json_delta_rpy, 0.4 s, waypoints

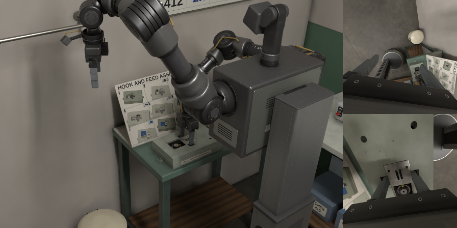R 446 23 60, 0 1 -100, -100 2 0, 59. L 344 495 548, 0 0 -100, 86 -51 0, 110. Base. Camera -824 1043 1169, 69 -51 -52, -58 -81 2

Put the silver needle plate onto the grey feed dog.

{"right": {"position": {"x": -0.1, "y": -0.1, "z": -1.0}, "rotation": {"roll": 0.0, "pitch": -0.1, "yaw": 0.0}, "grip": 0.68}, "left": {"position": {"x": 0.2, "y": 0.1, "z": -0.1}, "rotation": {"roll": 0.0, "pitch": 0.1, "yaw": 0.7}}, "base": {"forward": 0.4, "left": 0.0, "turn_left": 0.0}}
